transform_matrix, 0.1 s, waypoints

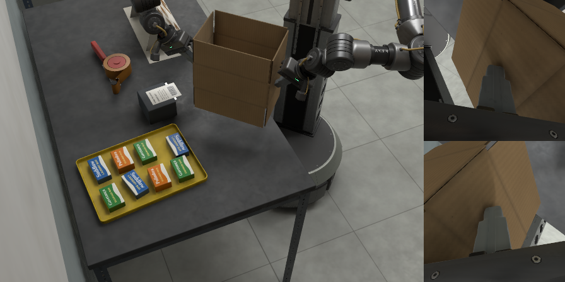R 468 -240 257, -21 60 -77, -11 -80 -59, 0. L 451 54 257, -17 -62 -77, 18 -79 59, 0. Base. Camera 1616 390 1397, -57 -29 -77, -43 90 -2
right matrix: 0.970 -0.114 -0.213 0.468 0.038 -0.798 0.601 -0.240 -0.239 -0.591 -0.770 0.257; gripper: 0.000
left matrix: 0.969 0.185 -0.166 0.451 0.044 -0.786 -0.617 0.054 -0.244 0.590 -0.769 0.257; gripper: 0.000
base: 0.000 0.000 0.000

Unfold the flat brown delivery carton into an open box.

right matrix: 0.970 -0.114 -0.214 0.468 0.040 -0.793 0.608 -0.237 -0.239 -0.598 -0.765 0.258
left matrix: 0.969 0.185 -0.166 0.451 0.042 -0.779 -0.625 0.051 -0.245 0.599 -0.763 0.258
base: 0.002 0.000 0.037
